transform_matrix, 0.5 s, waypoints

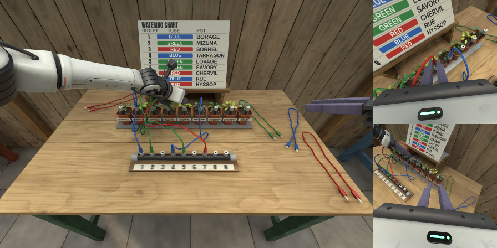R 514 -379 286, 70 45 -56, 54 -84 0, 24. L 703 15 166, 61 -36 -70, -50 -86 0, 12. Base. Head 0 45. Camera 151 0 576, 70 0 -71, 0 -100 0
right matrix: 0.469 0.541 0.698 0.514 0.304 -0.841 0.447 -0.379 0.829 0.003 -0.559 0.286; gripper: 0.024
left matrix: 0.608 -0.504 0.613 0.703 -0.352 -0.863 -0.361 0.015 0.711 0.004 -0.703 0.166; gripper: 0.012
base: 0.000 0.000 0.000
head: 0.001 0.792

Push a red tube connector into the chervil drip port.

right matrix: 0.469 0.541 0.698 0.514 0.304 -0.841 0.448 -0.380 0.829 0.003 -0.559 0.285
left matrix: 0.608 -0.504 0.614 0.703 -0.352 -0.864 -0.360 0.015 0.712 0.003 -0.703 0.140; gripper: 0.000
